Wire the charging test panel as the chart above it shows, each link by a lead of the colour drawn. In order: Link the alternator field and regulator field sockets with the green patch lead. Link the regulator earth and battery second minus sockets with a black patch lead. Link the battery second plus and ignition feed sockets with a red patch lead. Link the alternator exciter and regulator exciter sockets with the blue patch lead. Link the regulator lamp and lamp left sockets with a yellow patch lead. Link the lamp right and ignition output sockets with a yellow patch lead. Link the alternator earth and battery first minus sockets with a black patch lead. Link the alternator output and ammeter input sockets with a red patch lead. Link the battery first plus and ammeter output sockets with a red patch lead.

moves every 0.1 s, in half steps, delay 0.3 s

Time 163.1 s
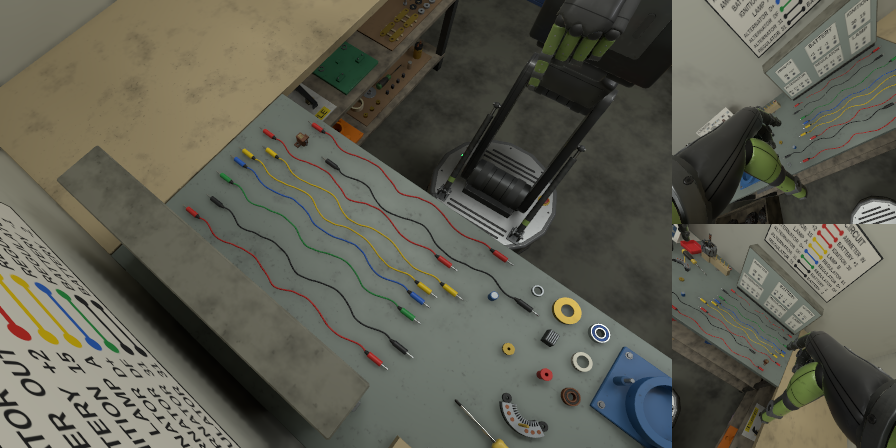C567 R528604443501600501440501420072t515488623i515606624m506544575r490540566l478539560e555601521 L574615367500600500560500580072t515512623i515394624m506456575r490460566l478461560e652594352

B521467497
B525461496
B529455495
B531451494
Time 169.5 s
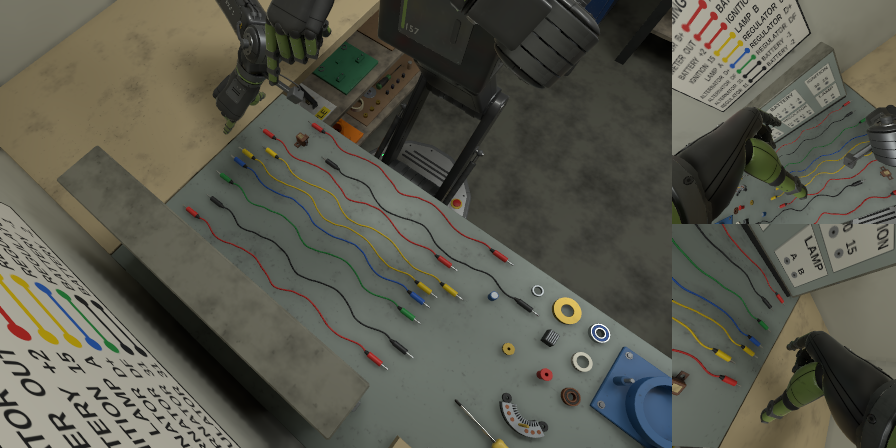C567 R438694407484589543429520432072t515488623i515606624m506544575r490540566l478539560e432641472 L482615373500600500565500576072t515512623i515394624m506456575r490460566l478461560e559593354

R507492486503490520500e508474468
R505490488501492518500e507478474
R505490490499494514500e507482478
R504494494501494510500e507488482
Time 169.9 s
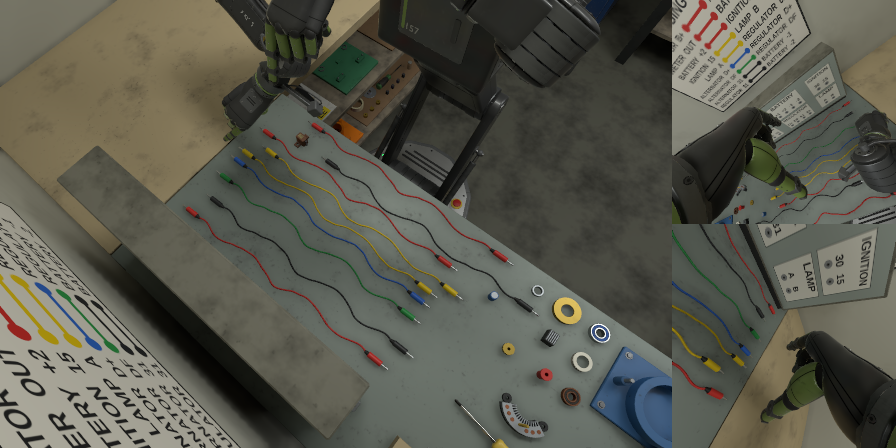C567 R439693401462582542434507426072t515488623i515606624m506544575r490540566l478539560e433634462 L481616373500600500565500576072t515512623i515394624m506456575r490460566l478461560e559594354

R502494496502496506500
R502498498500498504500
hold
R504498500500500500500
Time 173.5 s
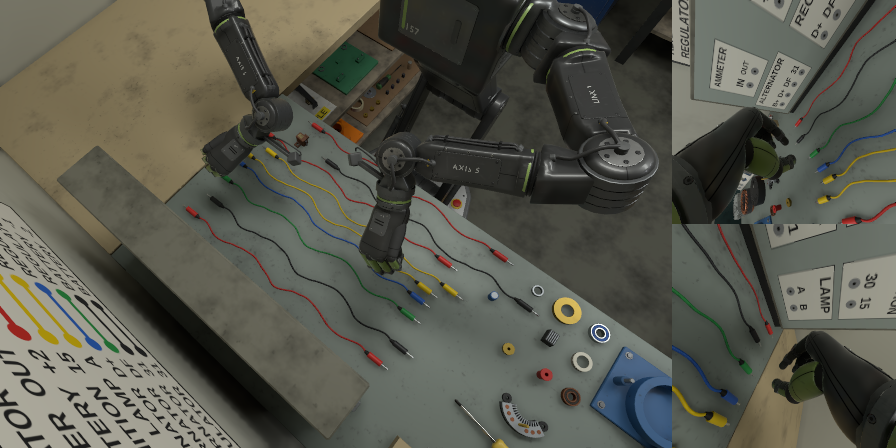C567 R422709383450576540438500422008t515530624i515563625m506544574r490540567l479539560e436639449 L519690311536589472563499577008t515470624i515437625m506456574r490460567l479461560e590628326

R500524500 L518574471489500487500e476536499
R502522502 L509562486490500491500e474530501
R502516504 L502548498e474522503
R502512504 L502532504e486518501
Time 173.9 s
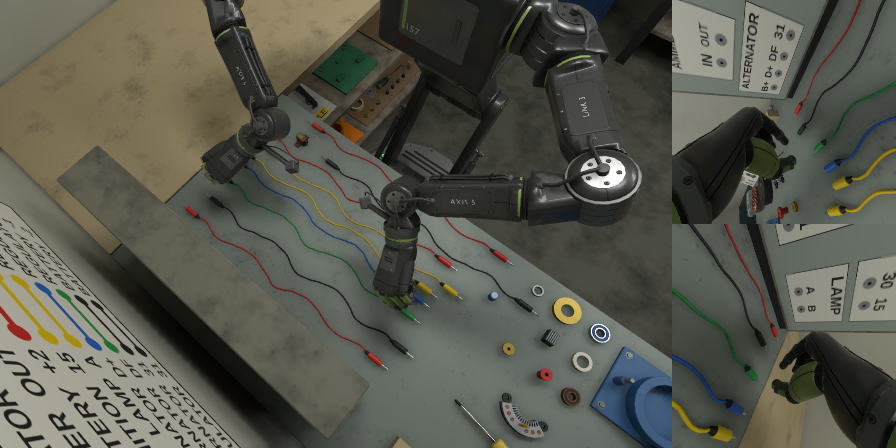C567 R420715381450577540438500422009t515530625i515563626m506544574r490540566l479539559e437642447 L527707298547581464562499578009t515470625i515436626m506456574r490460566l479461559e589637325

R502504504 L500516504
L500506502500500500500
hold
R502498500
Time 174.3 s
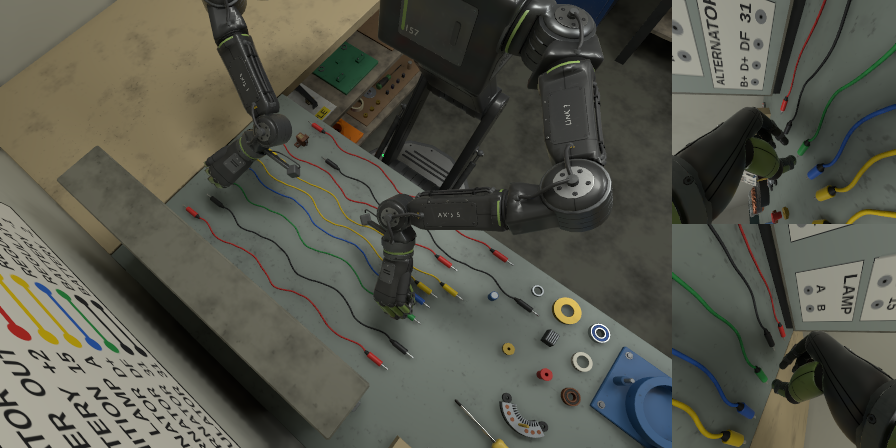C567 R420719382450577540438500422009t515530625i515563626m506544574r490540566l479539559e437645446 L528719296550577460562500578009t515470625i515436626m506456574r490460566l479461559e585642325

L502496502
R502500502 L502498502
R504518506 L502512498498500500500
R506536508 L504526496
R506538506 L504528498
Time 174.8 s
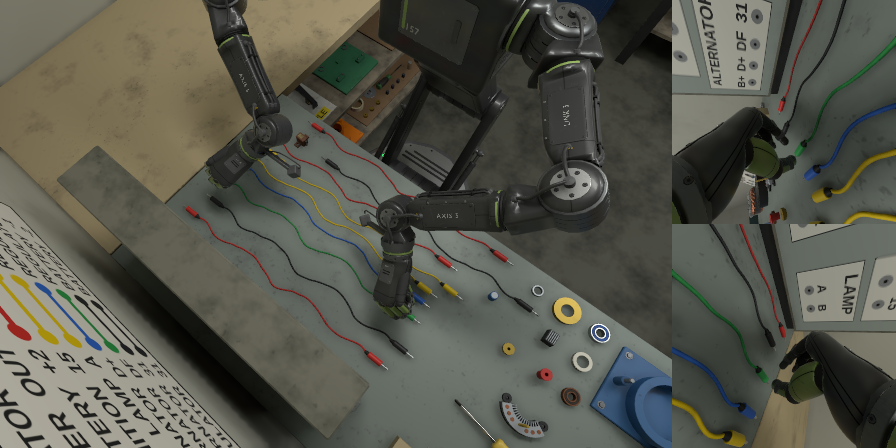C567 R420720382450577540438500422009t515530625i515563626m506544574r490540566l479539559e437645446 L528720296550577460562500578009t515470625i515436626m506456574r490460566l479461559e584643325

R502528502 L502524500
R502518502 L500518502
R502510502 L502512502
hold
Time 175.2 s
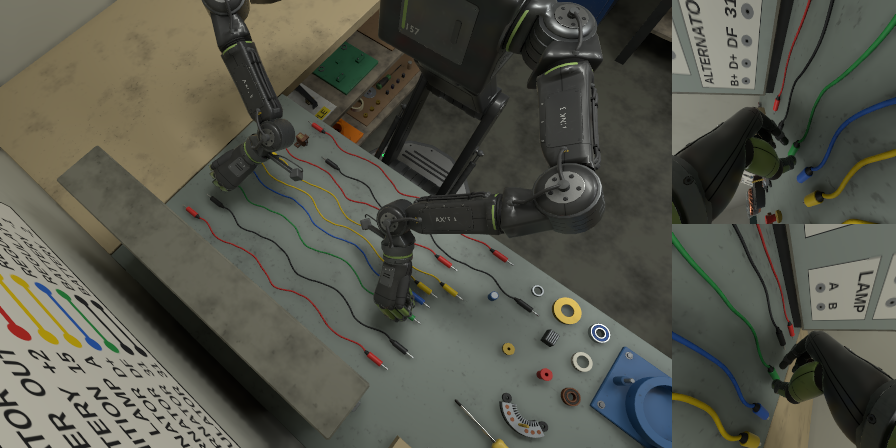C567 R421726383450577540438500422009t515530625i515563626m506544574r490540566l479539559e438649445 L528724295551576460562500578009t515470625i515436626m506456574r490460566l479461559e583646325

Li500499500
R500506502
Rt502499500
Ri500501500 Lt502500500
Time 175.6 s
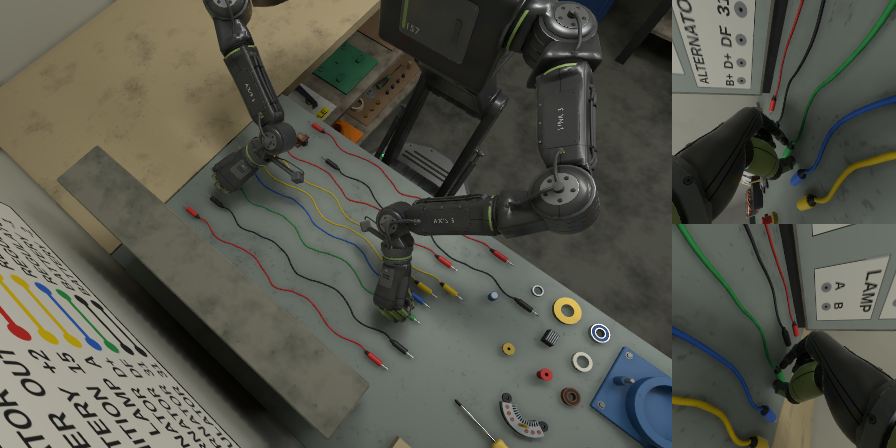C567 R421728383449576540438500422009t514530624i515564626m506544574r490540566l479539559e438650444 L528726295550576459562501578009t514470624i515436626m506456574r490460566l479461559e583647325

hold
R502508502t502505500i501495500 Lt502494500i500504500
hold
Ri501495500 Li501505500
R502508504500500498500t501505500i501493500 Lt501494500i501506500
Rt501505500 Li501507500
Rt501505500i501492499 Lt501494500i501508500
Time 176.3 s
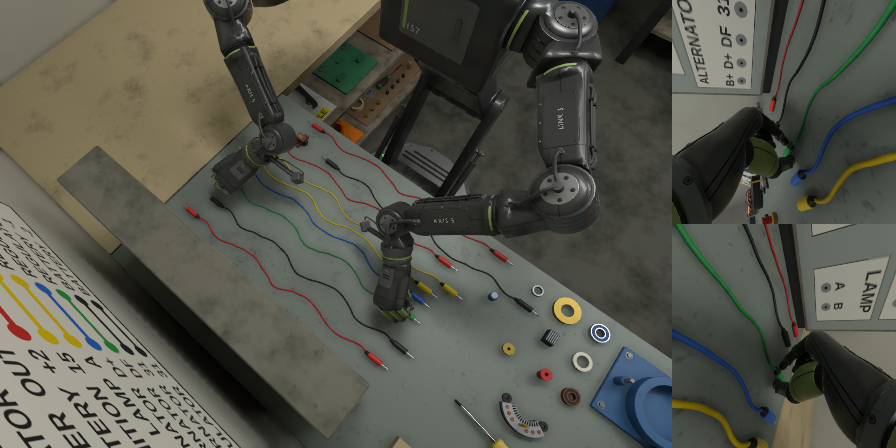C567 R421728382449576540438499422006t514532624i515562626m506544574r490540566l479539559e438650444 L528726295550576459562501578006t514467625i515437626m506456574r490460566l479461559e583647325

Rt501503499i501493498 Lt501496499i501507498
Rt502507497i502489496m500500498r500500498l500500499 Lt502492497i502510496m500500497r500500498l500500498
Rt502510496i503485495m500500497r500500497l501500497 Lt502489496i502513495r500500497l501500497
Rm500500497r500500497 Lm500500497r500500497
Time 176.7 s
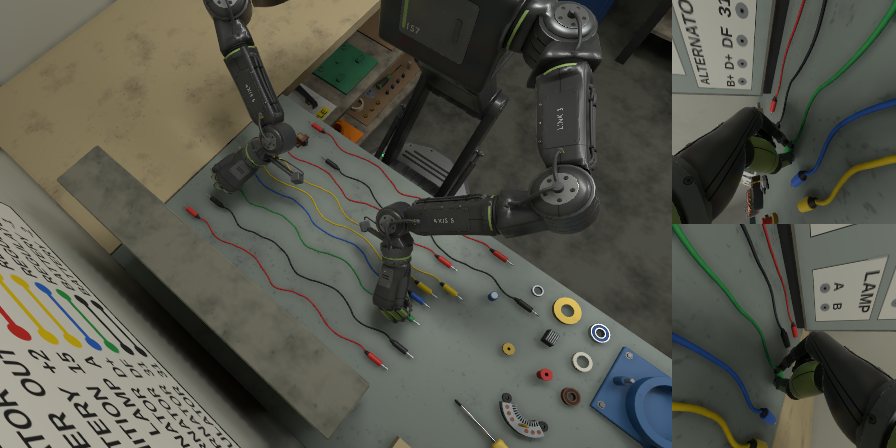C567 R421728382449577539438498422002t514535625i515559627m506544574r490540566l479539559e438650444 L528726294550576459562501578001t514464625i515440627m506456574r490460566l479461559e582647325

Rm500500497r500500497l501501497 Lt501489496i502515495m500500497r500500497l501499497
Rm500500497r500500497 Lm500500497r500500497
Rm500500497r500500497l500500498 Lt501489497m500500497r500500497l500500498
R506508508t501510497i503484494m500500497r500500497l500500498 L504506504t502488496i503516494m500500497r500500497l500500498
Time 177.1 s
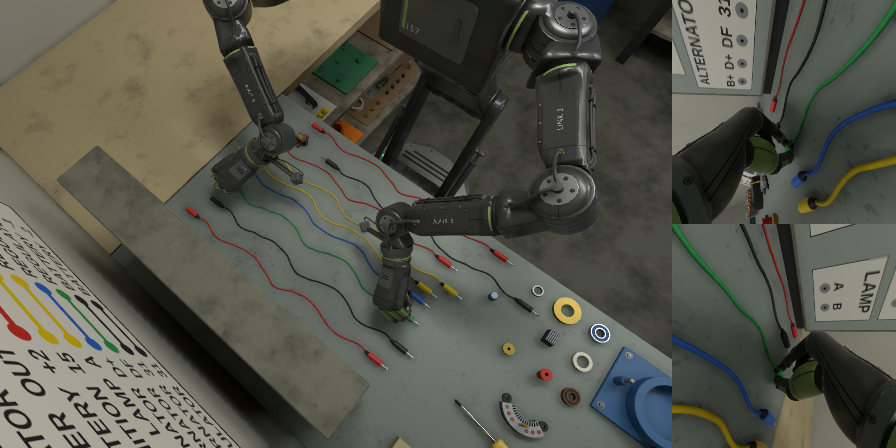C567 R421728382449577539438498422000t515536624i516559627m506544572r490540563l479539557e438650444 L528726294550576459562502578000t515463624i515440626m506456572r490460563l479461557e583647325

R506496508t501512497i503483494m500500497l500500498e500492498 L506496504t502486496i503518494m500500497l500500498
R506482506t501512496i503482493m500500497r500501498l500501498e498482502 L506480504t502486495m500500497r500499498l500499498
R508460504t501514495i502484494m500500497l500501498e496478508 L504458508t501485495m500500497
R510446505t501510497i501489497m500500497r499501498e496472508 L501446512t501489496i502512496m500500497r499499498l500499499
